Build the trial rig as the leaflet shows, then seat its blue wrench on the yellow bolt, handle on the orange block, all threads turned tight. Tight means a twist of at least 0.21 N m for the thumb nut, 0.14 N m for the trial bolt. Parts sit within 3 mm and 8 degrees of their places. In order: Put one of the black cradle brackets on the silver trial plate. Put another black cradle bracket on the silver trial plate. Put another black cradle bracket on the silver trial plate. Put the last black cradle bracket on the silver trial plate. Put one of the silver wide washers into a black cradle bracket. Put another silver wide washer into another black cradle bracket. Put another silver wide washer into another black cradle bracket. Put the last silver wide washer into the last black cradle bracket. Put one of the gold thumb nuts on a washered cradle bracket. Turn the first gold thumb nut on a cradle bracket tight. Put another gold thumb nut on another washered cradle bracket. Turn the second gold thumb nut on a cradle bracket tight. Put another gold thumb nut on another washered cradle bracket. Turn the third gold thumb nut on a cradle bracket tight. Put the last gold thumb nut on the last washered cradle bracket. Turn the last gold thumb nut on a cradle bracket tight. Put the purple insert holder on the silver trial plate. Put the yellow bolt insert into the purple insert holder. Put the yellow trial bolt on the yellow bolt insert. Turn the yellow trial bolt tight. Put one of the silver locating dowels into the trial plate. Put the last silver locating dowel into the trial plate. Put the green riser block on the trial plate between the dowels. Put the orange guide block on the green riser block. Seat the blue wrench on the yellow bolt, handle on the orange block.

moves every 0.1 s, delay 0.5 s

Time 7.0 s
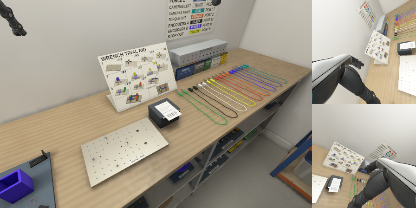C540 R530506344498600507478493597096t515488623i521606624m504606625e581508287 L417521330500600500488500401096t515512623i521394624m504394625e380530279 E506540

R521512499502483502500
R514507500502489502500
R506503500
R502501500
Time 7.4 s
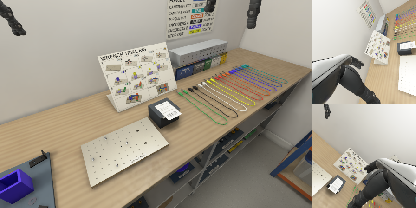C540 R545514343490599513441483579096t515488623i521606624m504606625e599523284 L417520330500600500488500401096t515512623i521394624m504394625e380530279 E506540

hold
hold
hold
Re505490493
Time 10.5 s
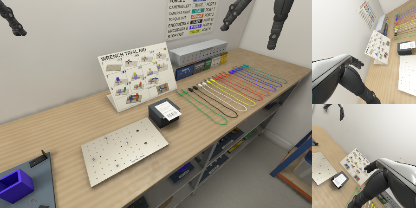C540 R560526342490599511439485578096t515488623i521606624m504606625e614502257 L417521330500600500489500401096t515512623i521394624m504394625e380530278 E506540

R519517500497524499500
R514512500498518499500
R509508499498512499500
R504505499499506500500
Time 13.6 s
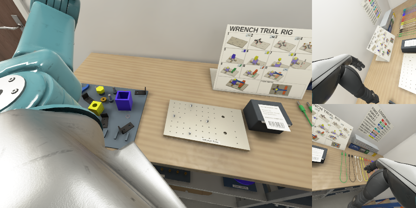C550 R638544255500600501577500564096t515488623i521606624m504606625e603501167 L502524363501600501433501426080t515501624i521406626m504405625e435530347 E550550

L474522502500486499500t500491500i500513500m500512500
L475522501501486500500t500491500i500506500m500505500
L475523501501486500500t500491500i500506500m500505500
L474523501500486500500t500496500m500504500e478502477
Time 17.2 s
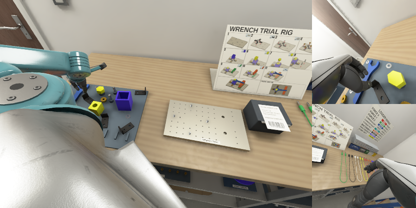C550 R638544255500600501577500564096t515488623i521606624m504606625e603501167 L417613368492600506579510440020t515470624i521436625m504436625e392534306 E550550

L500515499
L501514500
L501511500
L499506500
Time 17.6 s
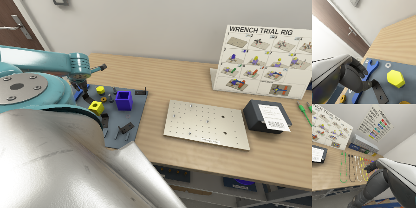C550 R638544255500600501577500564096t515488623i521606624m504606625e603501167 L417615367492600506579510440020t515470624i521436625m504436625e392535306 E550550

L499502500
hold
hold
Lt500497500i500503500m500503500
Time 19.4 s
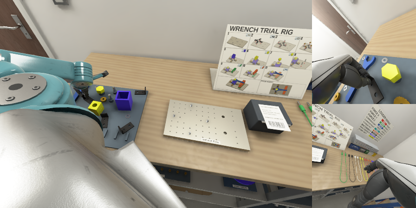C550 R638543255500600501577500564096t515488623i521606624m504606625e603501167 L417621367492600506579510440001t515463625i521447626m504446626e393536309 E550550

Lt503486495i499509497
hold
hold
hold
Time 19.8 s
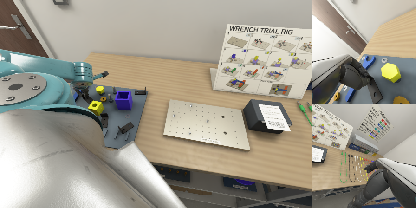C550 R638543255500600501577500564096t515488623i521606624m504606625e603501167 L417621367492600506579510440000t515461624i521447625m504446625e393536309 E550550

hold
Lt502486495
hold
hold
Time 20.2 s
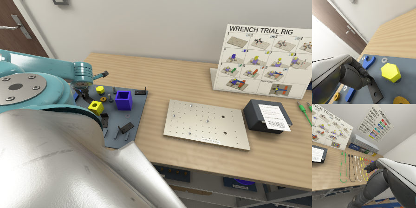C550 R638543255500600501577500564096t515488623i521606624m504606625e603501167 L417621367492600506579510440000t516461624i521447626m504447625e393536309 E550550

hold
L500489500
L501476500501501500500
L501461500
L506454502500503500500
L522460511499512500500
L540472519499523500500e504500510
L552486524500529500500e507504519
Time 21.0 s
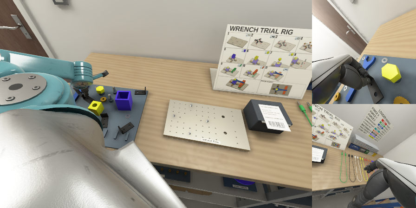C550 R638543255500600501577500564096t515488623i521606624m504606625e603501167 L417618367492600506579510440000t516461624i521447626m504447625e392535306 E550550

L556495525500532500500e510503524
L557500523500533500500e512504525
L557500520500533500500e513504524
L556500516501533499500e513505521
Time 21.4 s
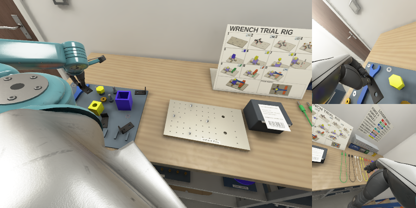C550 R638543255500600501577500564096t515488623i521606624m504606625e603501167 L423601370493600507571510430000t516461624i521447626m504447625e392532305 E550550

L554500511500533499500
L552500506500533499500
L551501502500533499500
L550501496500533499500
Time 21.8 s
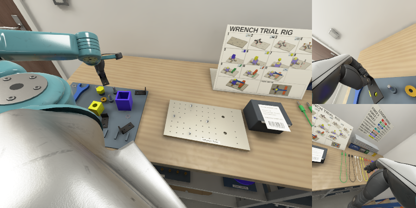C550 R638544255500600501577500564096t515488623i521606624m504606625e603501167 L447599380496600509531510406000t516461624i521447626m504447625e397535315 E550550

L548500491500534500500
L547500485500534500500
L545500479500533499500
L544501473500533499500
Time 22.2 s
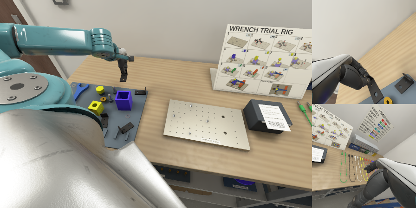C550 R638543255500600501577500564096t515488623i521606624m504606625e603501167 L470598384501600510484510402000t516461624i521447626m504447625e402535323 E550550

L542500469500533499500
L541500463499533500500
L540500459499533500500
L539500455500533500500
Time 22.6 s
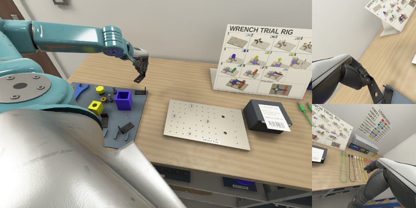C550 R638543255500600501577500564096t515488623i521606624m504606625e603501167 L491599379505600508439510422000t516461624i521447626m504447625e408536330 E550550

L538501452500533500500
L536505450499533500500
L533512452499530500500e532510518
L524525464500522499500e530509514
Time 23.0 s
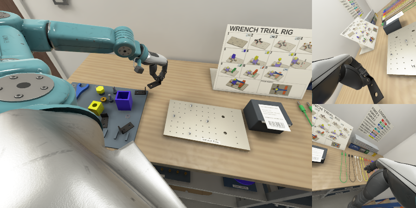C550 R638544255500600501577500564096t515488623i521606624m504606625e603501167 L509598365509600504409510459000t516461624i521447626m504447625e415539336 E550550

L515535479500514499500
R500500500 L506533491
L502524497
L500512500500500500500
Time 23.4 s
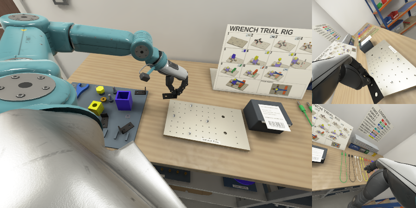C550 R638544255500600501577500564096t515488623i521606624m504606625e603501167 L525600344509600499401509506000t516461624i521447626m504447625e428543344 E550550

hold
hold
hold
L500500500
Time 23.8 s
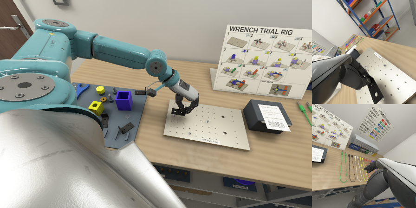C550 R638544255500600501577500564096t515488623i521606624m504606625e603501167 L531613336510599497403510523000t516461624i521447626m504447625e434547346 E550550

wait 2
L499504501
L498507502499500499500
L499508502
L500507501
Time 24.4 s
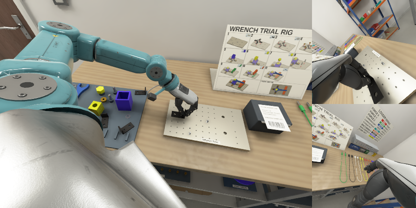C550 R638544255500600501577500564096t515488623i521606624m504606625e603501167 L531615336510599498403510523000t516461624i521447626m504447625e435548347 E550550

L500507500
L500506500
L500504500
hold
hold
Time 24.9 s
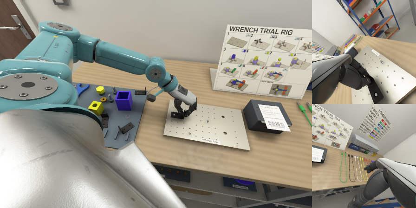C550 R638544255500600501577500564096t515488623i521606624m504606625e603501167 L530618337511599497403511523000t516461624i521447626m504447625e435549346 E550550

Lt501493498i500505498m500502499
Lt500501500i500501500m500501500
Li500499500m500499500
Lt500501500i500498500m500498500
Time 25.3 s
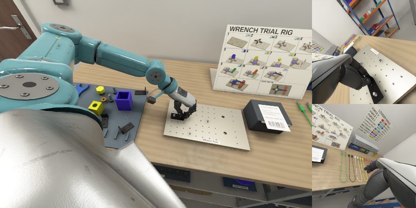C550 R638544255500600501577500564096t515488623i521606624m504606625e603501167 L530619337511599497403511523000t516461624i521447626m504447625e435549347 E550550

Lt500501500i500497500m500497500
Lt500502500i500497500m500497500
Lt500507500i500492500m500493500
Lt500505500
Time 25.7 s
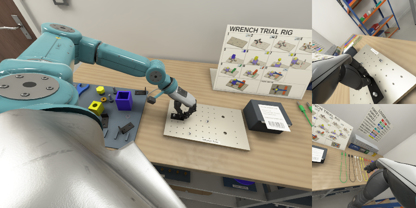C550 R638544255500600501577500564096t515488623i521606624m504606625e603501167 L530619337511599497403511523002t515463624i521446626m504446625e435549347 E550550

hold
hold
Li500500499
L500499500
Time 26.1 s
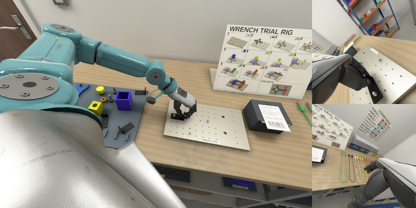C550 R638544255500600501577500564096t515488623i521606624m504606625e603501167 L530620336511599497403511523009t515465624i521442626m504442625e435549346 E550550

hold
L500498500
hold
hold
hold
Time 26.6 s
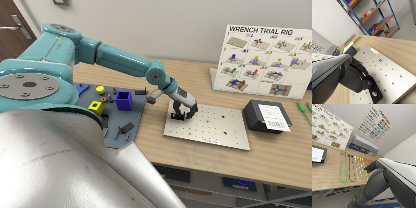C550 R638544255500600501577500564096t515488623i521606624m504606625e603501167 L530620336511599497403511523016t515469624i521437625m504438625e435549346 E550550

L500489500t500502500i500499500m501498500
L500476500500501500500
L497463500
L491457500500504500500m500499500
L471466501500512501500
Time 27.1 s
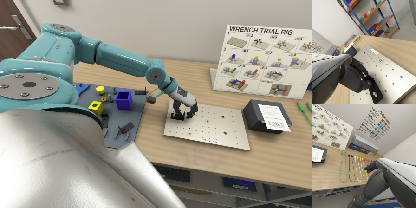C550 R638544255500600501577500564096t515488623i521606624m504606625e603501167 L530619336511599497403511523016t515469624i521437625m504438625e435549346 E550550

L452481502500520501500
L441493502499524500500
L438499502499526500500
L438501502500526500500
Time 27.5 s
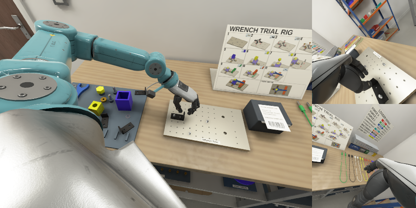C550 R638544255500600501577500564096t515488623i521606624m504606625e603501167 L529608336511599497404511524020t515471624i521436625m505436625e431545345 E550550

L438500502500526501500
L437501502500526501500e481494483
L437501503500527501500e483498484
L437501503500526501500
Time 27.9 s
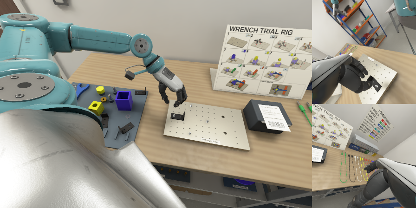C550 R638544255500600501577500564096t515488623i521606624m504606625e603501167 L509600337509599494414511551020t515471624i521436625m504435625e417539337 E550550

L437501502500526501500
L437502501500526502500
L440505502500525502500
L454517502499519502500
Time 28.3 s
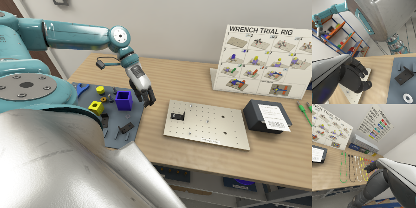C550 R638544255500600501577500564096t515488623i521606624m504606625e603501167 L483600338507599492439510579020t515471624i521436625m504435625e407536329 E550550

L471529501499512501500
L486530501500506501500
L495523501
L499512500
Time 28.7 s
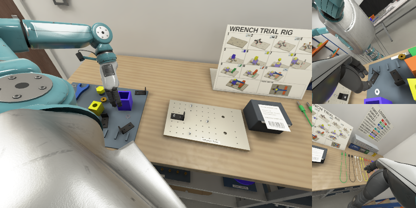C550 R638544255500600501577500564096t515488623i521606624m504606625e603501167 L456600339504600491473510596020t515471624i521436625m504435625e402534322 E550550

hold
hold
L500500500
hold
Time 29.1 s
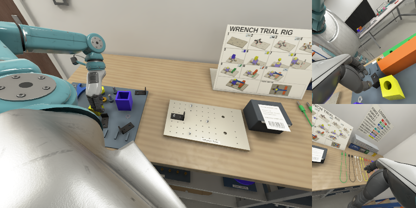C550 R638544255500600501577500564096t515488623i521606624m504606625e603501167 L446611339502599490488510599020t515471624i521436625m504435625e403534324 E550550

hold
L500506499
L500513499
L500516499
L500516500
L500514500
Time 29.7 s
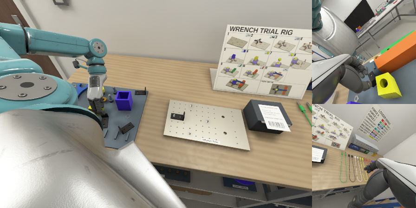C550 R638544255500600501577500564096t515488623i521606624m504606625e603501167 L445612339501600490488510599020t515471624i521436625m504435625e403534324 E550550

L500511500
hold
L500502500
hold
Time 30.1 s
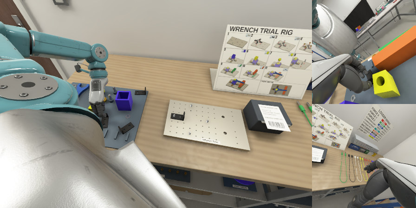C550 R638544255500600501577500564096t515488623i521606624m504606625e603501167 L445619339501599490488510599020t515471624i521436625m504435625e405535326 E550550

hold
hold
Lt500496500i500503500m500504500
hold
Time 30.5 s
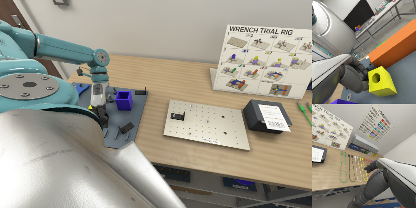C550 R638544255500600501577500564096t515488623i521606624m504606625e603501167 L446622339501600490488510599020t515471624i521436625m504435625e406536328 E550550

Lt500496500i500503500m500504500
Lt500497500i500503500m500505500
Lt500497500i500503500
Lt500497500i500504500m500505500
Lt500497500i500504500m500505500
Lt500497500i500504500m500505500
Lt499497500i500504500m500505500
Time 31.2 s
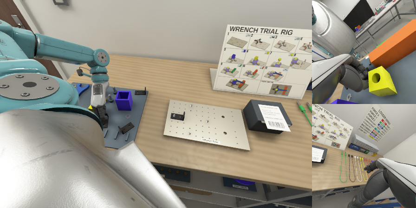C550 R638544255500600501577500564096t515488623i521606624m504606625e603501167 L446622339501600490488510599012t515467624i521439625m504440625e406536328 E550550

Lt499501500i500504500m500501500
Lt500498499i500501499m500501499
Lt501491497i500504498m500502498
Lt502485495i499506497m500504498
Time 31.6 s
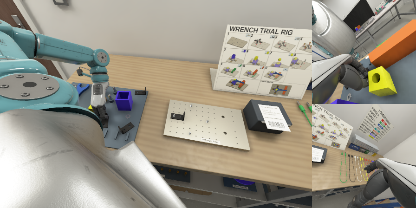C550 R638544255500600501577500564096t515488623i521606624m504606625e603501167 L446622339501600490488510599004t516463624i521444625m504446625e406536328 E550550

Lt502484495i499508497m500505498
Lt501486495
Lm500506497
Li499509496
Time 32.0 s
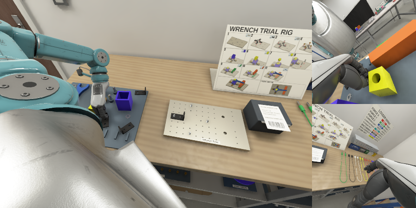C550 R638544255500600501577500564096t515488623i521606624m504606625e603501167 L446621339501600490488510599002t515464624i521446625m504447625e406536328 E550550

hold
hold
Lt502487495
hold
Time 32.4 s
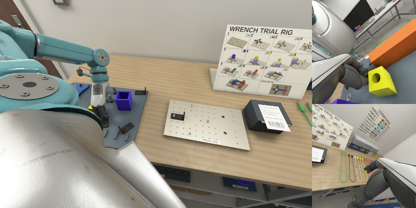C550 R638544255500600501577500564096t515488623i521606624m504606625e603501167 L446622339501600490488510599000t516461624i521446625m504447625e406536328 E550550

hold
hold
Lt501486495m501505498
Li500508497
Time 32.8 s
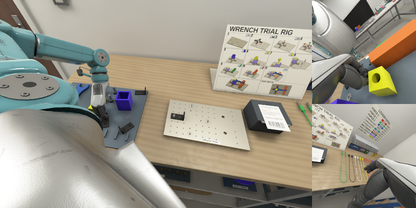C550 R638544255500600501577500564096t515488623i521606624m504606625e603501167 L446622339501600490488510599000t515461624i520446625m503448625e406536328 E550550

hold
hold
hold
L500489500
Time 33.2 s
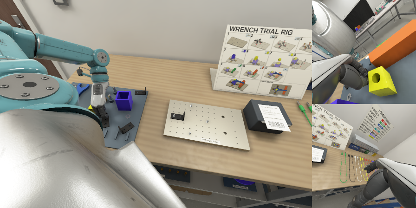C550 R638544255500600501577500564096t515488623i521606624m504606625e603501167 L446622339501600490488510599000t516461624i520446625m503448625e406536328 E550550

L500477500
L500463500
L503455499e489496486
L520459497500503500500
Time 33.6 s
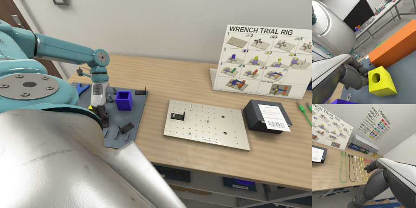C550 R638544255500600501577500564096t515488623i521606624m504606625e603501167 L446622339501600490488510599000t516461624i520446625m504448625e406536328 E550550

L539470495500506500500
L553484494499508501500
L560494493499509500500
L562500492499509500500
